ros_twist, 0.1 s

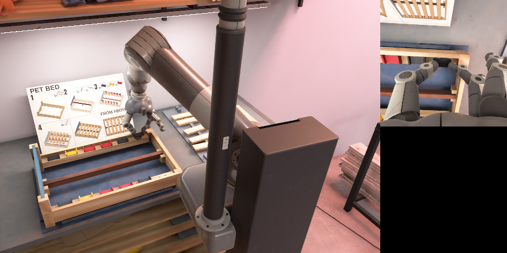R 637 189 103, 12 2 -99, 10 -100 -1, 23, tips 0 -25 176, 30 102 173, 0 22 178, -30 100 174. Base. Camera -590 444 919, 78 -32 -54, -36 -93 3

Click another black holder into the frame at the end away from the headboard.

twist: {linear: {x: 0.001, y: 0.003, z: -0.038}, angular: {x: 0.00, y: 0.00, z: 0.00}}
gripper: {position: 0.008}
thumb: {thumb_x: 0.000, thumb_y: 0.000, thumb_z: 0.000}
index: {index_x: 0.000, index_y: 0.000, index_z: 0.000}
middle: {middle_x: 0.000, middle_y: 0.000, middle_z: 0.000}
ring: {ring_x: 0.000, ring_y: -0.018, ring_z: 0.010}
cmd_vel: {linear: {x: 0.000, y: 0.000}, angular: {z: 0.00}}
